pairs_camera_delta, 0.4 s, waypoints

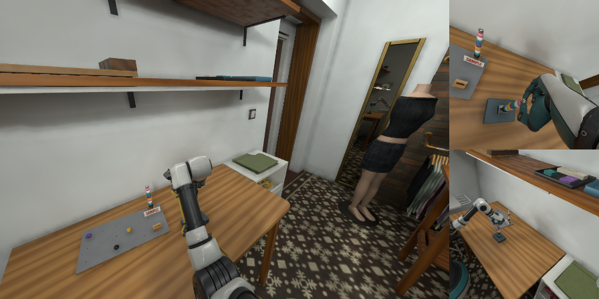R -134 198 683, -4 92 40, -29 -39 87, 3, tips 16 33 107, 18 57 108, 7 45 63, -10 43 57, -22 42 51. Base. Camera 628, 3 -92 -40

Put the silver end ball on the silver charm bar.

position x=+1 y=+1 z=-2 rotation rx=-1.5 ry=+39.9 rz=+16.7 grip=-3 thumb thumb_x=+0 thumb_y=+1 thumb_z=-1 index index_x=+1 index_y=-5 index_z=-3 middle middle_x=+0 middle_y=+0 middle_z=+1 ring ring_x=+0 ring_y=+0 ring_z=+0 little little_x=+1 little_y=+0 little_z=+1 | base forward=+0 left=+0 turn_left=+0.0
